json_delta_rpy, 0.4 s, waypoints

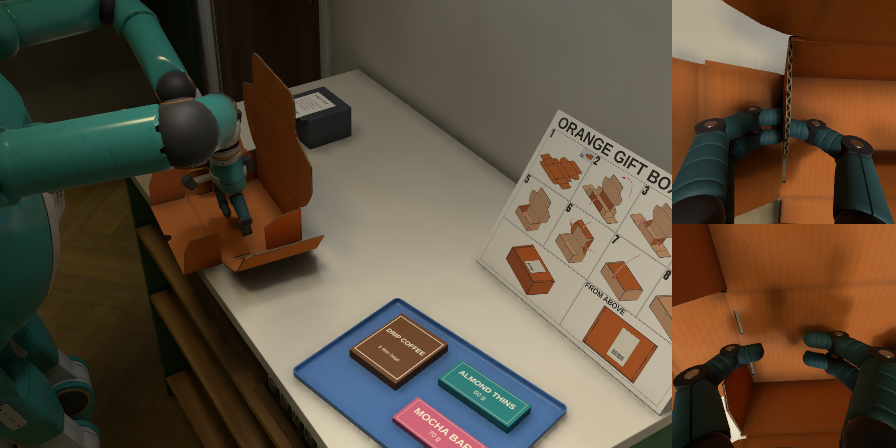R 447 -53 36, 8 1 -100, -10 99 1, 39, tips 0 -29 130, 12 27 131, -12 27 131. L 476 122 20, 38 2 -92, 9 -100 1, 0, tips 0 8 129, 12 -7 130, -12 -6 130. Base. Camera 239 -1287 947, 25 76 -60, 95 -32 -1

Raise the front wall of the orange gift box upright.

{"right": {"position": {"x": -17.8, "y": -59.7, "z": 19.5}, "rotation": {"roll": 1.4, "pitch": -14.1, "yaw": 0.1}, "grip": 0.20, "thumb": {"thumb_x": 0.0, "thumb_y": 4.9, "thumb_z": -0.3}, "index": {"index_x": 0.0, "index_y": -8.2, "index_z": 0.0}, "middle": {"middle_x": 0.0, "middle_y": -8.2, "middle_z": 0.0}}, "left": {"position": {"x": 0.2, "y": 0.1, "z": -4.1}, "rotation": {"roll": 0.3, "pitch": 0.5, "yaw": -0.2}, "thumb": {"thumb_x": 0.0, "thumb_y": -7.6, "thumb_z": -4.3}, "index": {"index_x": 0.0, "index_y": 6.7, "index_z": -3.0}, "middle": {"middle_x": 0.0, "middle_y": 5.8, "middle_z": -3.2}}}
